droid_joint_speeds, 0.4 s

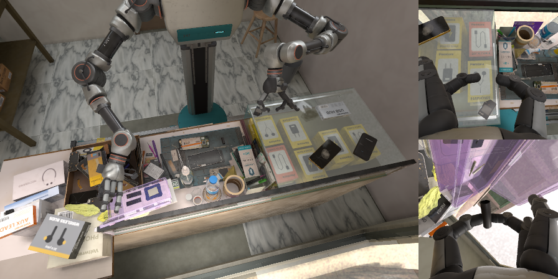R joints 54 50 -77 77 -12 -51 51, 795 -503 226, 85 -42 -30, 51 60 61, 7, tips 0 -16 128, 23 77 145, 0 9 129, -23 77 145. L joints 65 54 -63 125 -133 84 -30, 552 221 274, 64 -5 -77, -8 -100 0, 25, tips 0 22 129, 23 -99 132, 0 -21 130, -23 -99 132. Torso joints 749. Base. Camera 1035 -167 1004, -48 11 -87, 19 98 1

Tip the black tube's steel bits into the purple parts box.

[-0.09, 0.10, 0.03, -0.12, -0.52, 0.48, 0.20, 1.00, 0.000, 0.000, 0.000, 0.000, 0.000, 0.000, 0.000, 0.000, 0.000, 0.000, 0.000, 0.000, 0.00, 0.01, 0.01, 0.00, 0.01, -0.01, -0.01, 0.80, 0.000, 0.000, 0.000, 0.000, 0.000, 0.000, 0.000, 0.000, 0.000, 0.000, 0.000, 0.000, 0.000, 0.000, 0.000, 0.000]
